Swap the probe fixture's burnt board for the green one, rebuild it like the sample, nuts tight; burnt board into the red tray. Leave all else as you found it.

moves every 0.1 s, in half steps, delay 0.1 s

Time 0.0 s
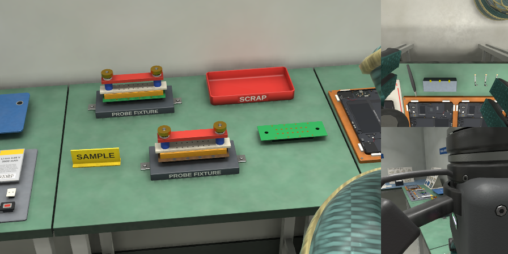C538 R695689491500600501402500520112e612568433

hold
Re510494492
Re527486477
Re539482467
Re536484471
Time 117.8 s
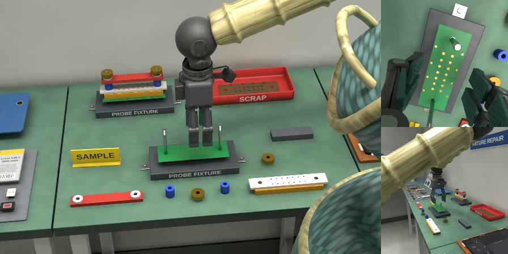C538 R500713528500600500508500400064e615620533

R534458484500500498497e539484487
R560482475e559494489
R582500467500500500500e582504490
R593512462e592510490
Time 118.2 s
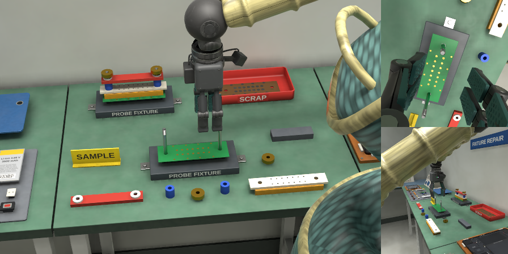C538 R509705524500600500508500400060e628619530

R596516460500500500495e592516488
R589530461e584524490
R587548462498500498500e576534495
R580558467e568538497
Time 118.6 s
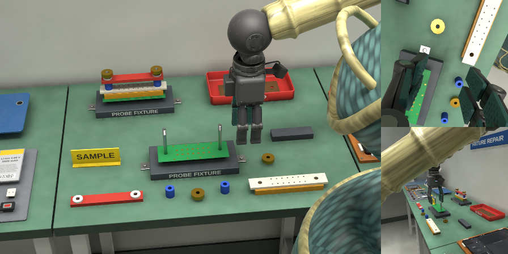C538 R529711516499600501509501400055e647624528

R578562469498500498496e564542496
R571560469e562542496
R563552472e556540497
R547538479e540530496
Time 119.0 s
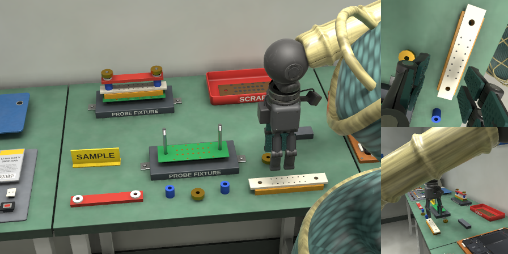C538 R546724509500600500509500400051e661633527

R529524486
R511510494
R502502498500500500500
hold
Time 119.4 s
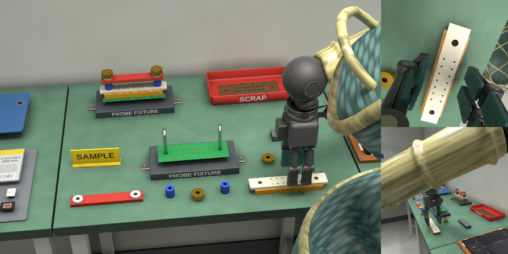C538 R551729507500600500509500400051e664636527

hold
R498506498
R498514498
R498524498
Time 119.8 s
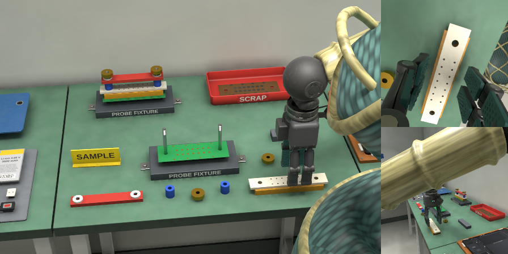C538 R551730507500600500509500400051e664636527

R498530498
R498528498
R500518500
R500508500
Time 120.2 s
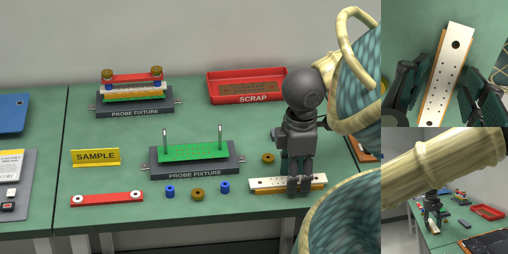C538 R551736507500600500508500400051e662637528

hold
hold
R500500498500500500480
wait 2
R498500500
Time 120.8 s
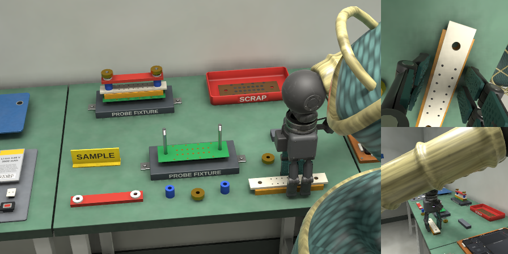C538 R551736507500600500508500400051e662637529

hold
hold
R500500500
hold
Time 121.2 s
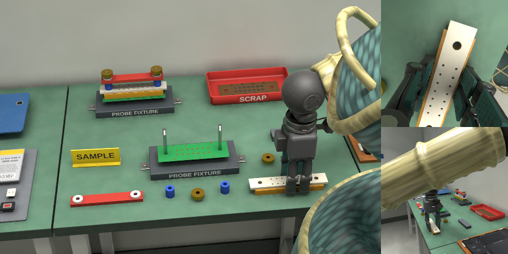C538 R551736507500600500508500400037e662637529

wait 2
R500490500500500500490
R498478500
R485456505e497484495
R469436512e485472495
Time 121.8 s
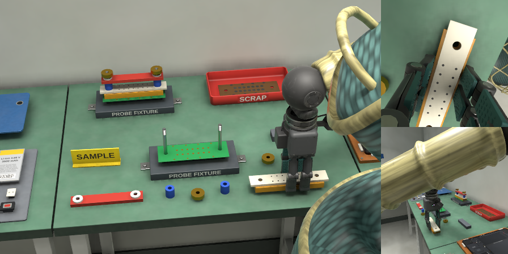C538 R550732507500600500509500400037e662636528

R449428520e464458497
R434430525e445454501
R425432530e436454504
R422436531e434460503
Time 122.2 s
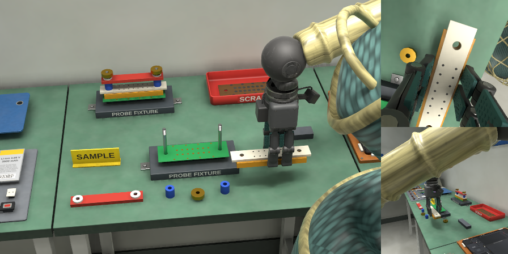C538 R537716512500600500509500400037e651626528

R420446533e430466504
R413460536e421472507
R407480538e410480513
R404494540e407488514
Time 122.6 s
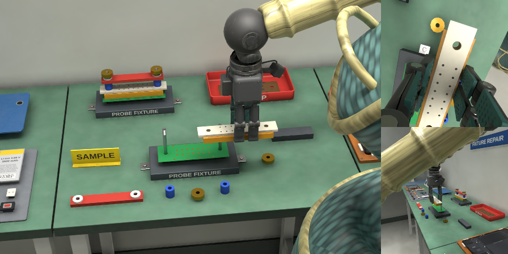C538 R521708519501600500508500400037e639621529

R411500537e412494513
R420500533e423498509
R442500525e444500505
R464502515e467504504
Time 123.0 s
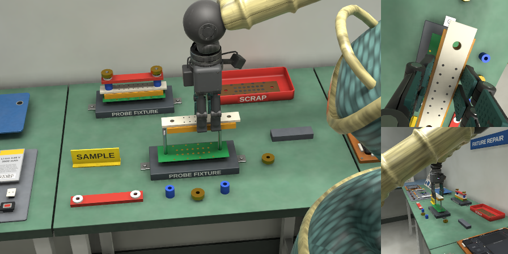C538 R501707527501600500509499400037e617619532

R484502507
hold
hold
hold
R500500500
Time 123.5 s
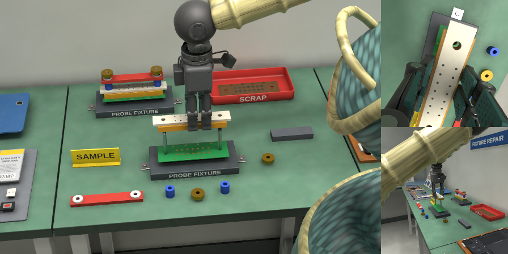C538 R499708528500600500509500400037e615619532

R500504500
R500508500
R500510498
R500510498
